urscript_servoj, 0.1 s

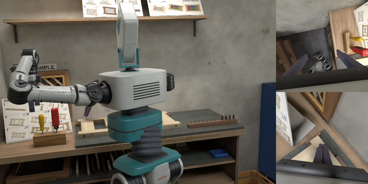R joints 86 7 -93 43 -98 58 19, 722 -61 90, 42 15 -89, 33 -94 0, 4. L joints 151 81 -119 110 -70 115 -87, 330 419 306, 0 0 -100, 88 -47 0, 128. Torso joints 332. Base. Camera -1072 835 620, 78 -60 -19, -62 -79 -4
servoj([1.4938, 0.1229, -1.6312, 0.7444, -1.7156, 1.0194, 0.3310]) # right
rq_move(246) # right
servoj([2.6271, 1.4100, -2.0826, 1.9254, -1.2241, 2.0099, -1.5119]) # left
rq_move(0) # left
set_torso([0.332])
set_base([0.000, 0.000, 0.0000])

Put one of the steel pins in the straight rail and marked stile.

servoj([1.4836, 0.1201, -1.6342, 0.7390, -1.7195, 1.0085, 0.3309]) # right
rq_move(255) # right
set_base([0.000, 0.000, -0.0003])
